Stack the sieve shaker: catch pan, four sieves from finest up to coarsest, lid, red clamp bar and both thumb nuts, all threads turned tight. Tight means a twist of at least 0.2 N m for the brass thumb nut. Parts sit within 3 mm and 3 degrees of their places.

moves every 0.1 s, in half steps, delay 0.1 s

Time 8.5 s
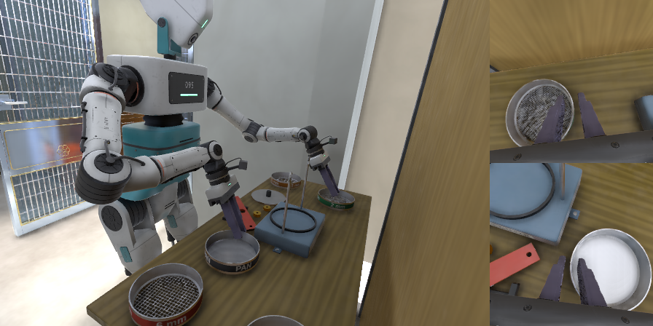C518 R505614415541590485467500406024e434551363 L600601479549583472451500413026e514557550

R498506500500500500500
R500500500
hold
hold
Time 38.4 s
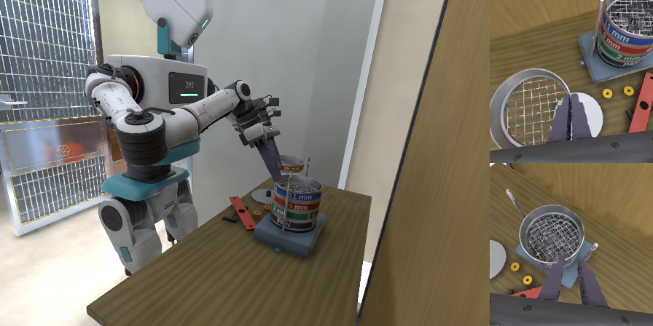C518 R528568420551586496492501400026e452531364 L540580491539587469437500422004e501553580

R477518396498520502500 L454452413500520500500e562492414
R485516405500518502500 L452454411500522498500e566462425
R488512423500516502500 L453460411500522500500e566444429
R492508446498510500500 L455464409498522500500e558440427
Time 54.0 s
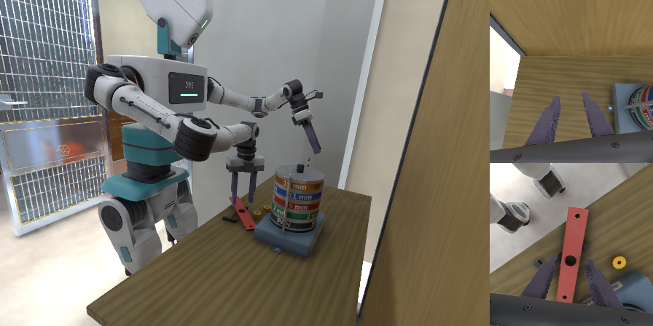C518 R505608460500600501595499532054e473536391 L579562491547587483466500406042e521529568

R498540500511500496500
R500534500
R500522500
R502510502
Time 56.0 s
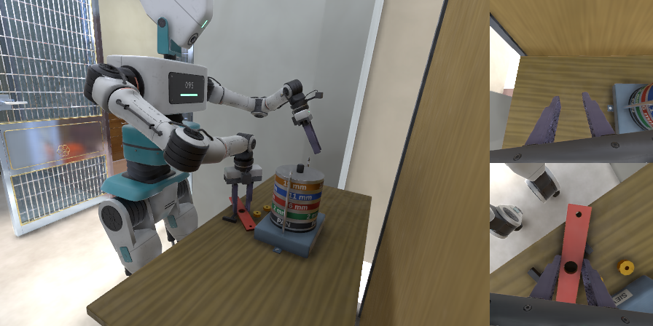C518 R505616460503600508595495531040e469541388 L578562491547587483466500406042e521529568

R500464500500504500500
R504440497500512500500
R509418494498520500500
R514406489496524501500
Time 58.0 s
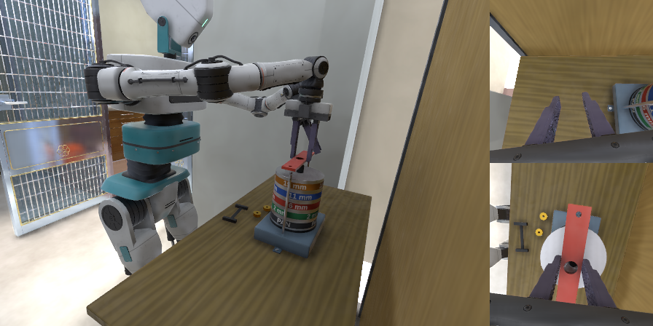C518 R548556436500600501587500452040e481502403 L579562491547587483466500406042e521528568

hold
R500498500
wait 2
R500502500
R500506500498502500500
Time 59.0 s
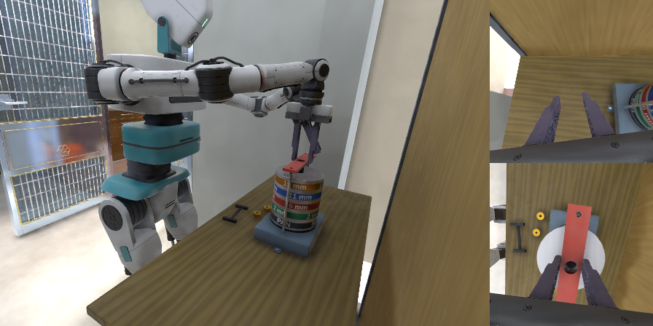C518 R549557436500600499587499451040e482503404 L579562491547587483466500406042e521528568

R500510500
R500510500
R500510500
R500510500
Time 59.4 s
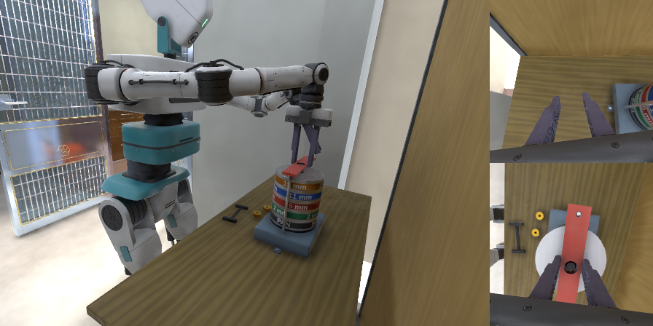C518 R549560436500600499587500451040e482504404 L579562491547587483466500406042e521528568

R500510500
R500508500
R500508500
R500510500
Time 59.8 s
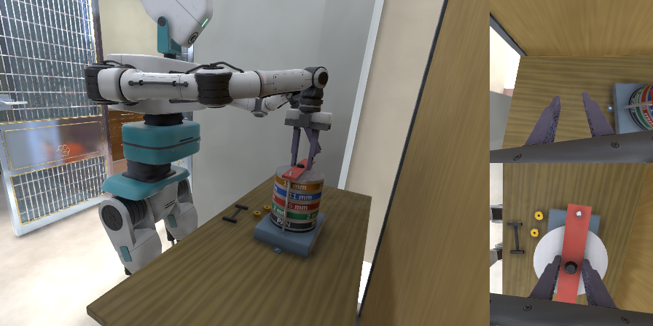C518 R549562436500600499587499451040e482506403 L579562491547587483466500406042e521528568

R498510500
R498506500
R500502500
hold
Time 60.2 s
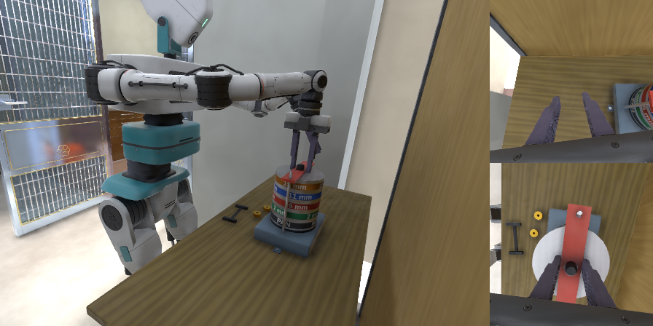C518 R549565436500600499587499451040e482507403 L579562491547587483466500406042e521528568

hold
R500500500500500500514
hold
hold
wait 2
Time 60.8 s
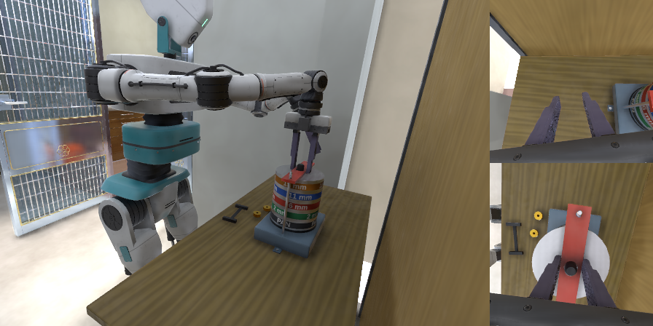C518 R549565436500600500587500451046e482507403 L579562491547587483466500406042e521528568

hold
R500494500
R500482500
R498464502500502500500
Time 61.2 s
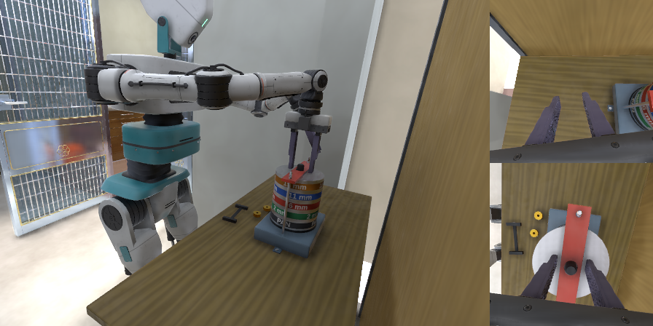C518 R549564436500600500587500451054e482507403 L579562491547587483466500406042e521528568

R497448505502506498500
R484450515501510494500
R465470531502518489500
R445494546504524487500
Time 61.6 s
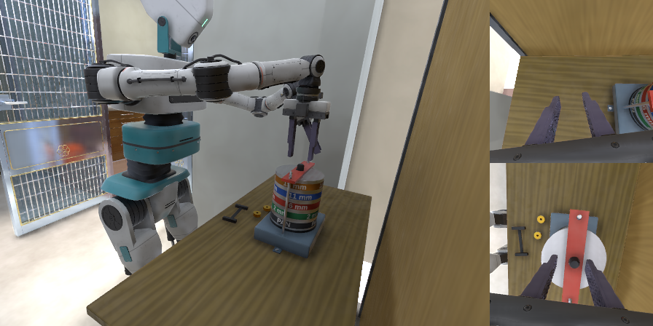C518 R546554438504600500584497446054e481502402 L579562491547587483466500406042e521528568

R431514557505530485500
R425534560509532482500
R429550557509532482500
R440568549511532484500
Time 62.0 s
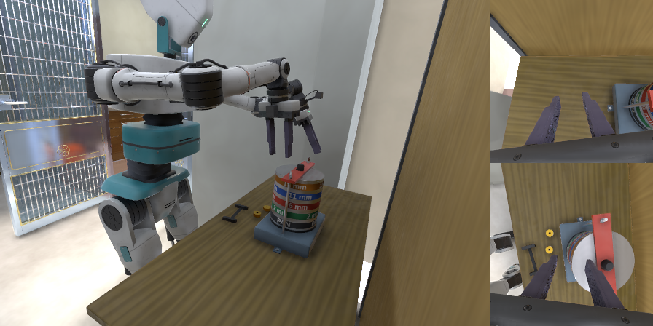C518 R531558450518598502569489428054e477506390 L579562491547587483466500406042e521528568

R452584537511534484500
R465596522513534483500
R480600512515532483500
R489604504516530485500
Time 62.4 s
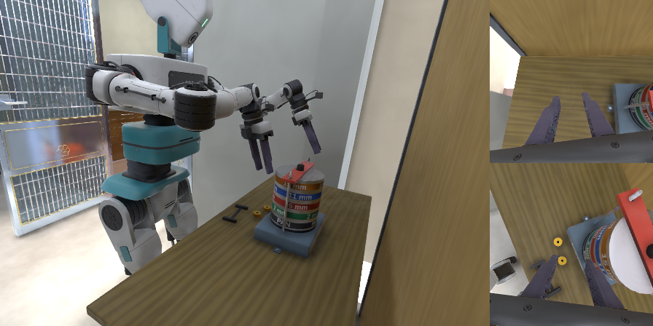C518 R522577457532595504547488412054e474517385 L579562491547587483466500406042e521528568

R494604499516530485500
R497600496515528483500
R499592492516526485500
R501574494514520487500
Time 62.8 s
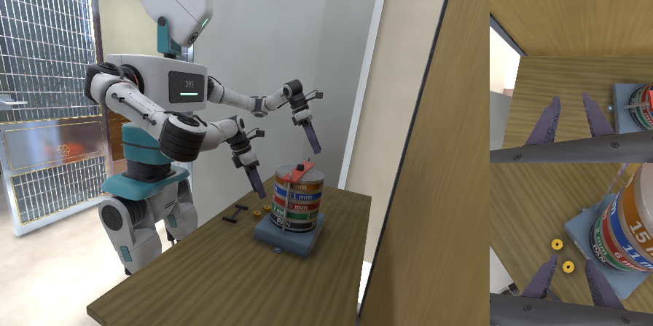C518 R521599457544590507526495403054e468533382 L579562491547587483466500406042e521528568

R501550496509514492500
R502526498505508495500
hold
hold
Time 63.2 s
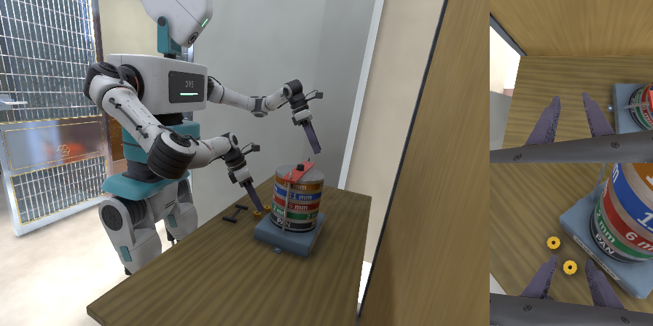C518 R521609456549587508516500401054e462543381 L579562491547587483466500406042e521528568

hold
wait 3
R502500500
hold
hold
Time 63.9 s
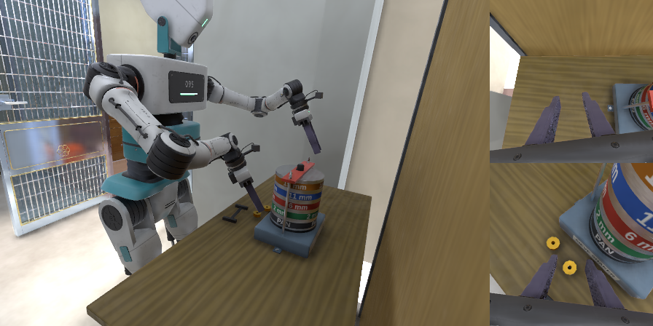C518 R521609456550586508516500401054e462543380 L579562491547587483466500406042e521528568

hold
R500506500500500500490
R500514500
R498528500
R498536502
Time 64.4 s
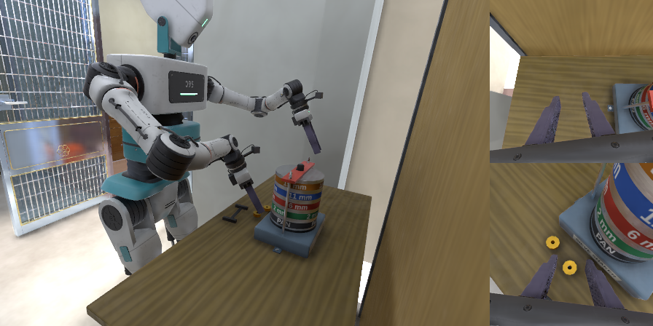C518 R522611456550586508516500401054e462544381 L579562491547587483466500406042e521528568

R498530502
R500520500
R500510500
hold
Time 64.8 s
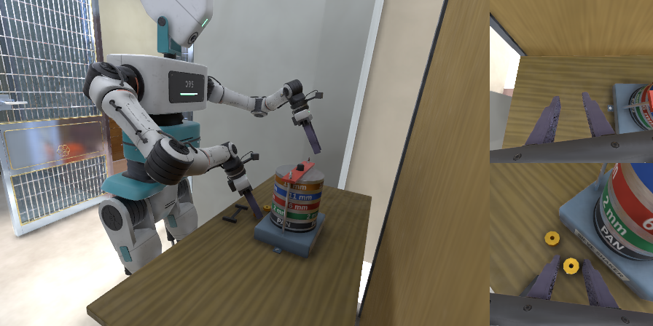C518 R521617457549587508516500401044e461547382 L579562491547587483466500406042e521528568

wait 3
R500500500500500500460
R500500500500500500460
R500500500500500500460
hold
R500500500500500500471
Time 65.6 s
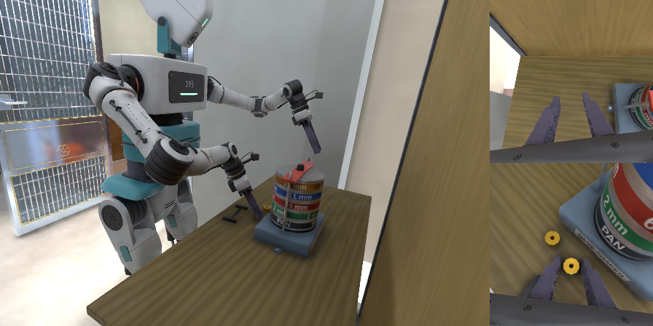C518 R521617457550586508516500401029e461547382 L579562491547587483466500406042e521528568

hold
R500494500
R500482500
R501462496500498500500
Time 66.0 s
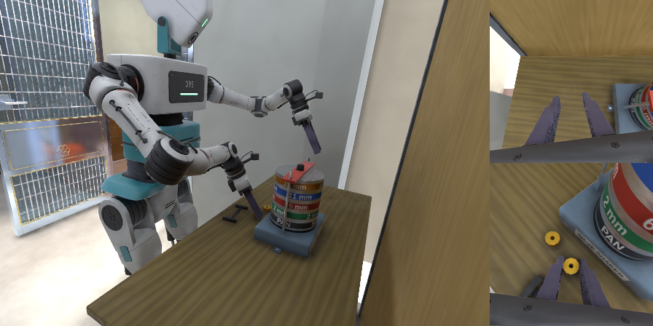C518 R521616457550586508516500401028e461547382 L579562491547587483466500406042e521528568

R500440488500496500500
R499422474500496500500
R499412460500494500500e494444454
R499410449500492502500e487436450
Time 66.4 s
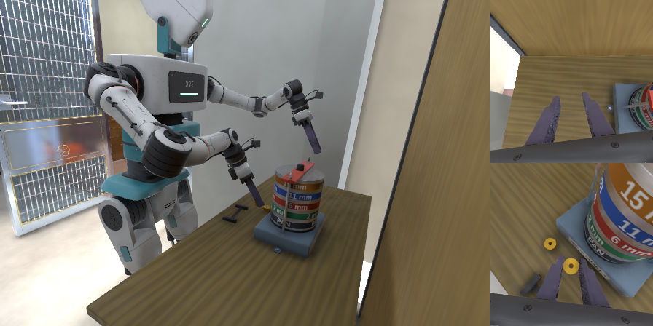C518 R521602453549586510519500402028e461541377 L579562491547587483466500406042e521528568

R498412443500492502500e474438448
R500412441500492500500
R501414439498492500500
R505416436498494500500
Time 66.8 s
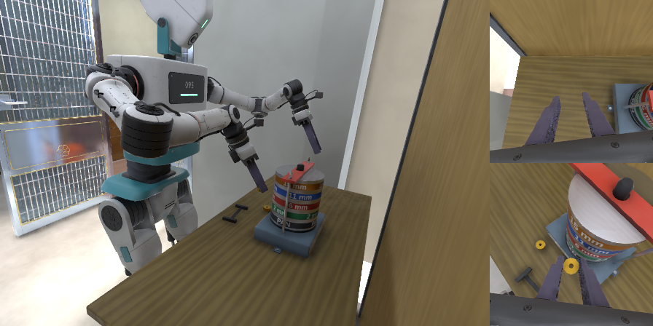C518 R521582440549586513525500403028e455527365 L579562491547587483466500406042e521529568

R509418435500494500500
R515420434500492500500
R522424431500492500500
R528436430500494500500
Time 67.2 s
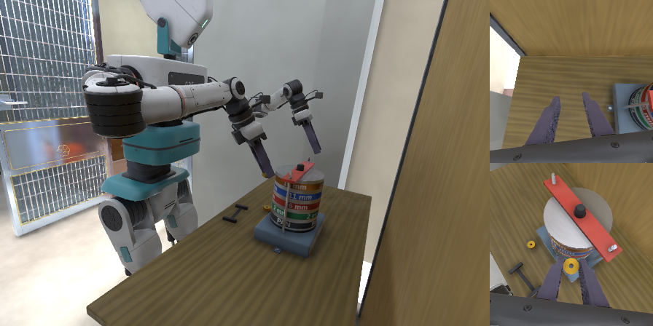C518 R523564426548587515531500405028e446517357 L578562491547587483466500406042e521529568

R531450434500496500500
R529466448500496500500
R522480464
R513490479
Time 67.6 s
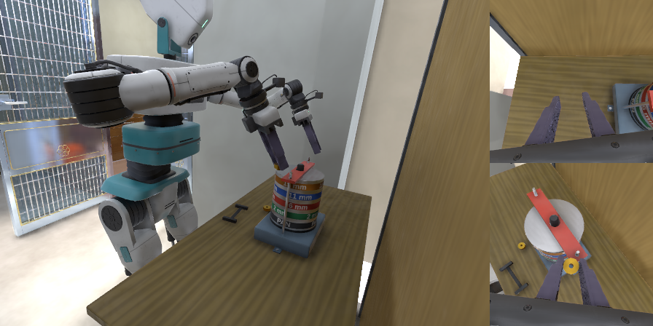C518 R529554413547587518534501406028e441512354 L579562491547587483466500406042e521529568

hold
hold
hold
R500500500500498500500
hold
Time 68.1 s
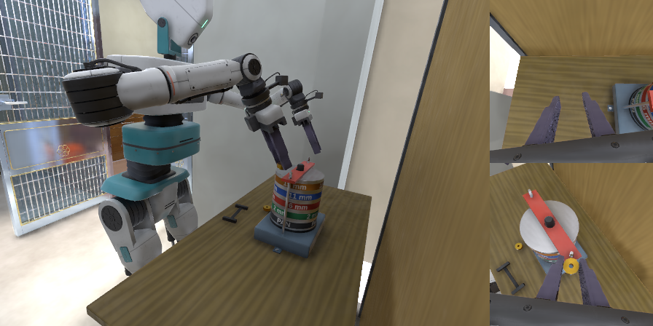C518 R530553411547587517534500406028e441512354 L579562491547587483466500406042e521529568

R502500502
R504502501
R507502503
R509502503
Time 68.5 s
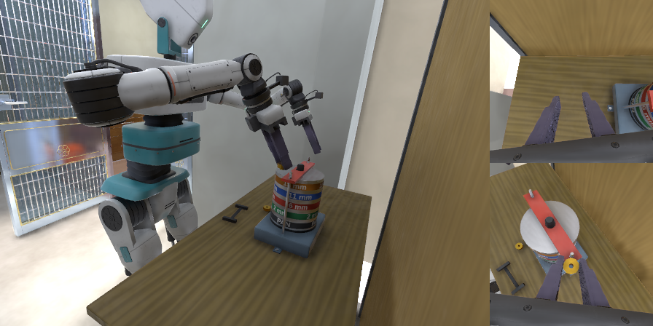C518 R531554411547587518535500406028e442512354 L579562491547587483466500406042e521529568

R509500504
R509500504
R511500504
R511502504
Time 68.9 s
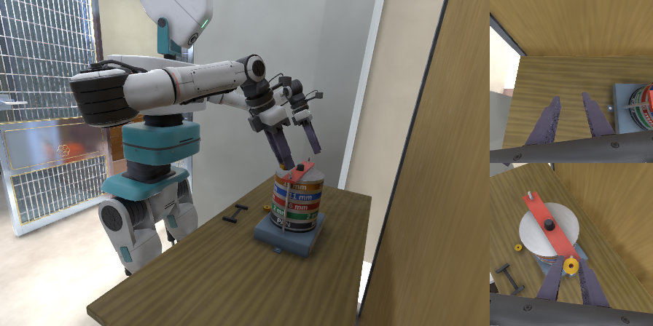C518 R533554412547587518535500406028e443512355 L579562491547587483466500406042e521529568

R509502504
R509500504
R511500504
R511500504
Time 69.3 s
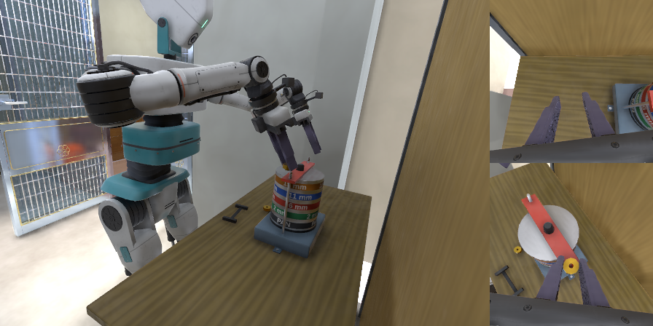C518 R535554413547587518535500406028e445512356 L579562491547587483466500406042e521529568

R509502503
R509502503e507490503
R507506503e502494502
R502508502
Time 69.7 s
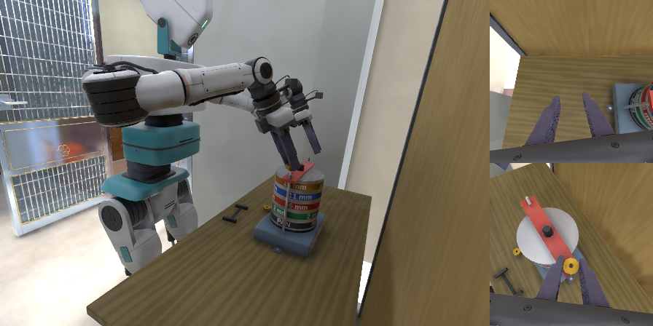C518 R537555414547587518535500406028e447512357 L579562491547587483466500406042e521529568

R500510500
R500512500
R500512500
R500510500
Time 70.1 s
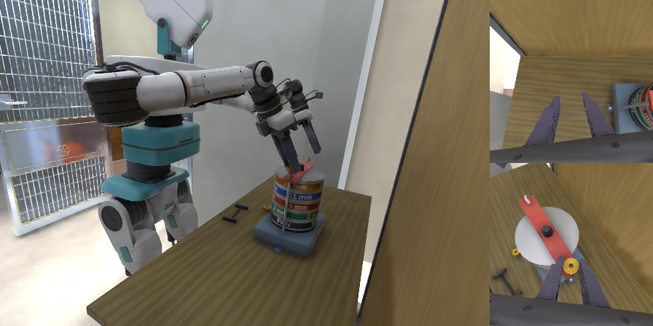C518 R538557414547587518535500406028e447512357 L579562491547587483466500406042e521529568

R500510500
R500510500
R500508500
R500504500
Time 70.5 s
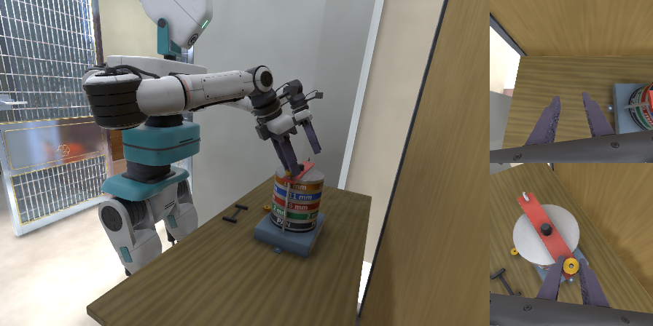C518 R538559414547587517535500406028e447513357 L579562491547587483466500406042e521529568

hold
hold
R500504500500502500514
hold
hold
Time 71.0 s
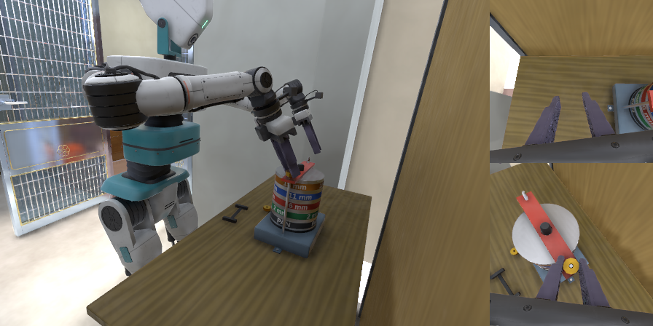C518 R538559414547587517534500406028e447514357 L578562491547587483466500406042e521529568

hold
hold
hold
R500498500499498504500
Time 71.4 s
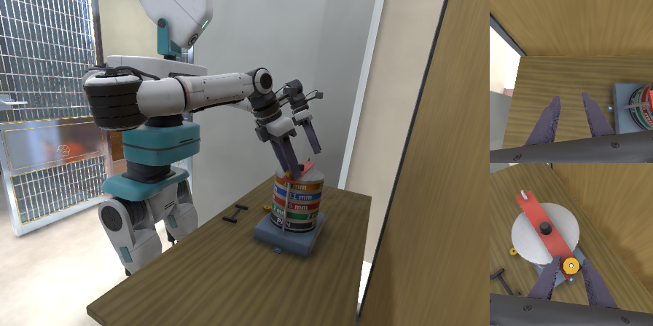C518 R538560414547587517534500406042e447514357 L579562491547587483466500406042e521529568

R500498500496498511500
R498500500492500522500
R498504498486502535500
R496504499481500544500
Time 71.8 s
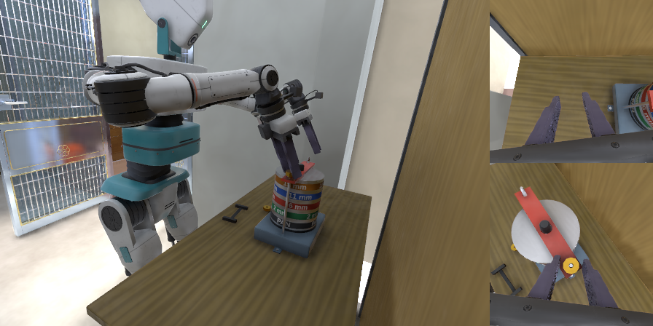C518 R537560414539591515535500406042e451512360 L578562491547587483466500406042e521529568

R496506499482500548500
R496504499485500541500
R496502499489500528500
R498500498492478514500
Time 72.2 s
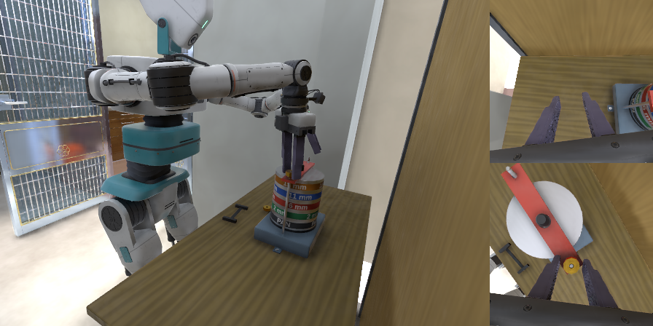C518 R536561414507600503535500406042e467505375 L579562491547587483467500406042e521529568

R500502498497438505500
R500500500498412500500
R500500500500404500500
R500500500500400500500
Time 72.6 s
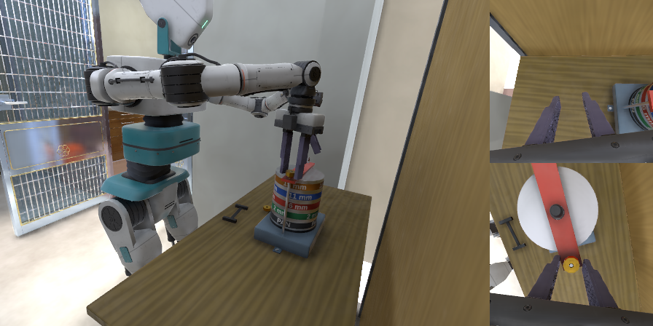C518 R536561413500600500568500427042e470505379 L579562491547587483466500406042e521529568

R500500500500400500500
R500500500500402500500
R500500500500402500500
R500500500500402500500
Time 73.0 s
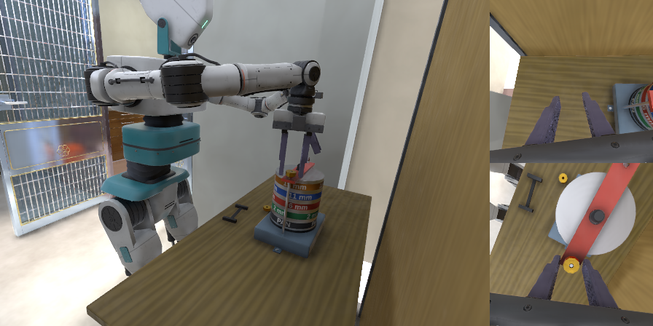C518 R536561413500600500600500493042e470505379 L579562491547587483466500406042e521529568

R500500500500402500500
R500500500500400500500
R500500500500400502500
R500502500500402502500
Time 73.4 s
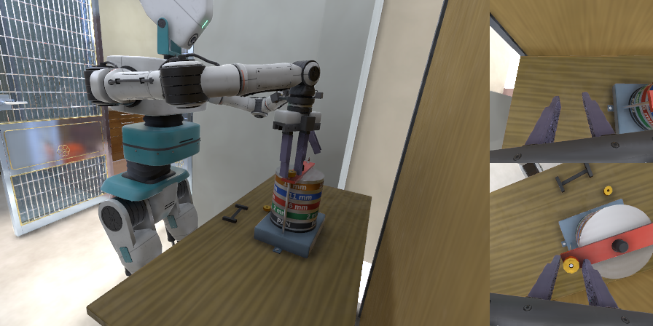C518 R536561413500600500578500562042e470505379 L579562491547587483466500406042e521529568

R500502500500402500500
R500500500500402500500
R500500500500402500500
R500500500500422500500
